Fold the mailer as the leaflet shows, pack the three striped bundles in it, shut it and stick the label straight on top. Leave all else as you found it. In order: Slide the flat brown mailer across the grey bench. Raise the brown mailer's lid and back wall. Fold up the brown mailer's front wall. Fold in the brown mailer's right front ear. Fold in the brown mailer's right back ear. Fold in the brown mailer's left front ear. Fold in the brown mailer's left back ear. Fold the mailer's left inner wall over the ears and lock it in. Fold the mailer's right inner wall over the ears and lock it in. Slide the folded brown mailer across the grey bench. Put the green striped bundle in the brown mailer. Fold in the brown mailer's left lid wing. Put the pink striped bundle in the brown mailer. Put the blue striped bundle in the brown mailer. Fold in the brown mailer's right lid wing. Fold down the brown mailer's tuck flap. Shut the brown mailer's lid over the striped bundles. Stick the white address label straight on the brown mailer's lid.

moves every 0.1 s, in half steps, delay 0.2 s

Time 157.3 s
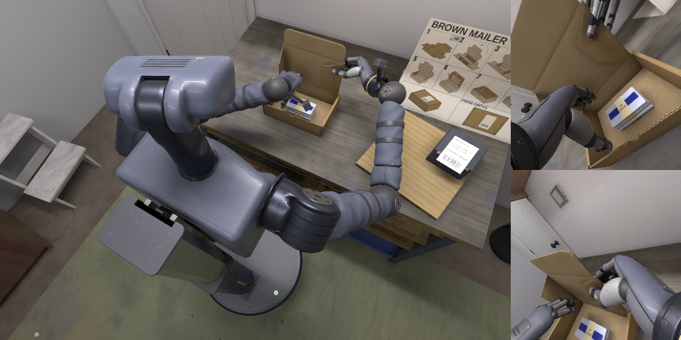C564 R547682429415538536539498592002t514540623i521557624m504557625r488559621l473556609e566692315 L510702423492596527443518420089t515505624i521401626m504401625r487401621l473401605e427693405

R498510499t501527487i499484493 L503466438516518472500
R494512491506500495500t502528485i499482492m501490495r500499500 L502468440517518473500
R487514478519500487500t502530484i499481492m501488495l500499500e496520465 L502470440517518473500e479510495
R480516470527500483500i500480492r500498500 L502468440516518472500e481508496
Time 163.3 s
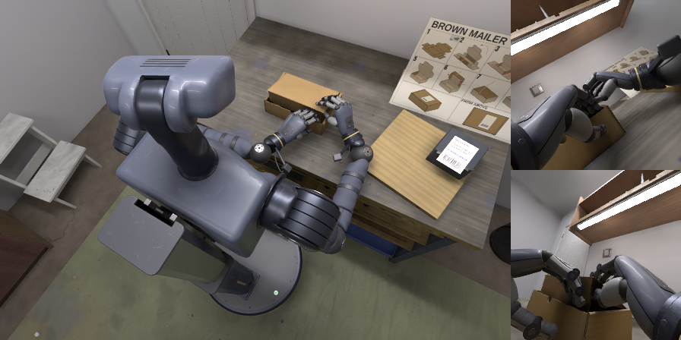C564 R535702409437525573509408538001t514539623i526555625m505556625r487556620l474554609e532717296 L528713395566558548453582466032t515477625i521430626m504430625r487433621l473427609e408706392

L500494503
Ri502479490m499487493 L491478491500502500500r500489501
R500514497 L482460484499504502500
L476452502497504508500
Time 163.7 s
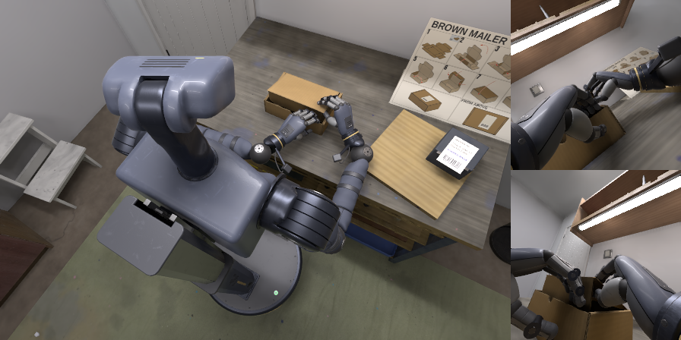C564 R535702408436525573508408538001t512540623i516556624m505556625r487556620l472554609e532717296 L527713395566558548453582466032t515476625i521430626m504430625r487431622l473427609e408706392

Ri498481491 L474450526493502512500r499500500e485466541
L474452536489500515500r500506499e485460548
L474458538489500515500r500506499e486458547
Rt505536480i502480491 L479474542488500516500
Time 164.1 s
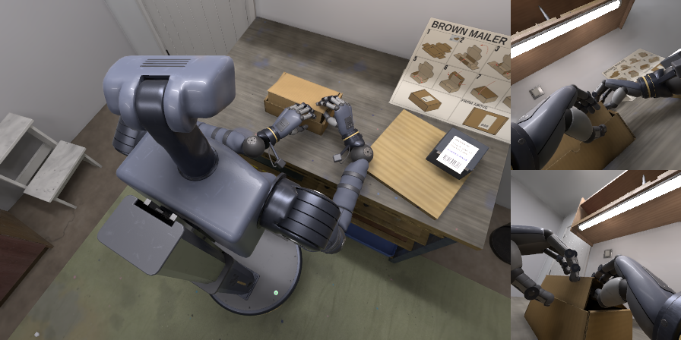C564 R535703408436525573508408538001t513540623i521555625m503556625r488556620l473554609e532717295 L523703395564562545449578465032t515477625i521430626m504430625r487423622l473427609e404702397

L483488547487498518500r500502500
L486500547486496519500
L489508542489496519500
L491516526493496512500
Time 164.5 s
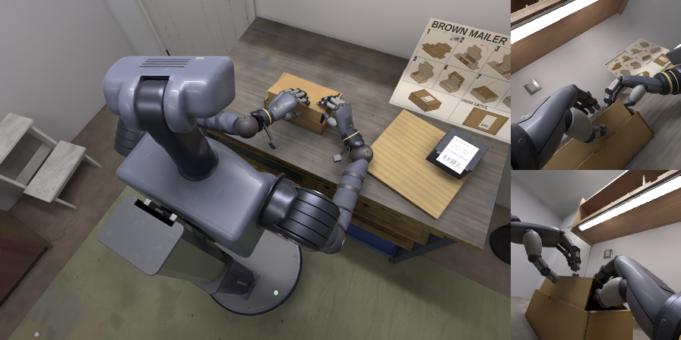C564 R535703408436525573508408538001t512540623i519555625m503556625r487556620l472554609e532717295 L517697404556573539440568458032t515477625i521430626m504430625r487428621l473427609e402693406

L491522509496498505500
L494516501
hold
hold
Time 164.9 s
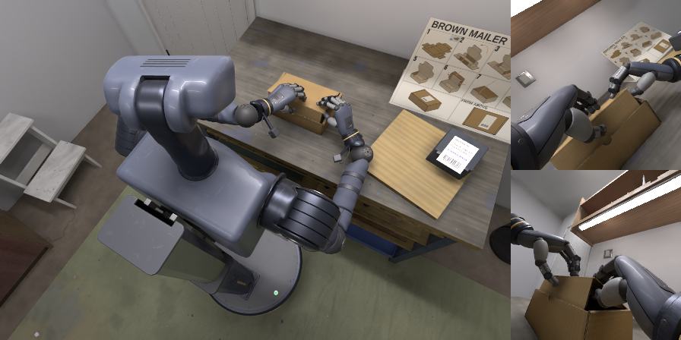C564 R535703408436525573508408538001t512540623i520555625m503556625r487556620l473554609e532717295 L515700410548581535435559452032t515477625i521430626m504430625r487429622l473427609e400690409

L501504498499500502500
Rt503528487i500485494m501490496r501495498l500499500
R498508499t501510496i500495498m501497498r500498499 L498504499
R500506500495502496500t500499500i500501500m500501500r500501500l500501500 L498506499
